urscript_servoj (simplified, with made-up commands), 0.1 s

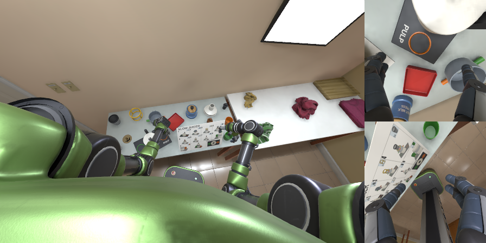R joints 11 -7 111 39 -92 109, 434 -227 317, 0 1 -100, -42 -91 -1, 81, tips 0 -50 146, 12 48 147, -12 48 147. L joints 0 -1 70 -43 -60 -93, 447 283 123, 1 1 -100, 37 93 1, 126, tips 0 84 141, 12 -82 142, -12 -82 142. Torso joints 818. Base. Camera 87 1 1116, 43 11 -90, 22 -97 -1
right: servoj([0.1964, -0.1246, 1.9330, 0.6800, -1.6035, 1.9062])
right: rq_move(91)
right: set_thumb([0.000, -0.050, 0.146])
right: set_index([0.012, 0.048, 0.147])
right: set_middle([-0.012, 0.048, 0.147])
left: servoj([0.0060, -0.0103, 1.2250, -0.7552, -1.0537, -1.6183])
left: rq_move(0)
left: set_thumb([0.000, 0.084, 0.141])
left: set_index([0.012, -0.082, 0.142])
left: set_middle([-0.012, -0.082, 0.142])
set_torso([0.818])
set_base([0.000, 0.000, 0.0000])

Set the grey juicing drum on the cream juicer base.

right: servoj([0.1841, -0.1240, 1.9348, 0.6736, -1.5985, 1.9159])
left: servoj([0.0180, -0.0056, 1.2176, -0.7513, -1.0443, -1.6273])
left: set_thumb([0.000, 0.084, 0.140])
left: set_index([0.012, -0.082, 0.141])
left: set_middle([-0.012, -0.082, 0.141])
set_base([0.019, 0.036, -0.0263])
